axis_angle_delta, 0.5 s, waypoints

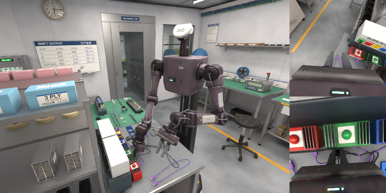R 512 -60 34, 25 -9 -96, -33 -94 0, 12. L 537 180 236, 62 -5 -79, -3 -100 4, 26. Base. Camera 999 537 790, -66 -66 -36, -70 71 -2

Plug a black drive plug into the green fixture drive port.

right position: 0.8 -0.3 -0.1; rotation: 0.04 -0.98 -0.18 0.2; gripper: 0.0
left position: 0.1 0.0 -0.1; rotation: -0.10 0.99 -0.07 0.1
base: 0.0 0.0 0.0
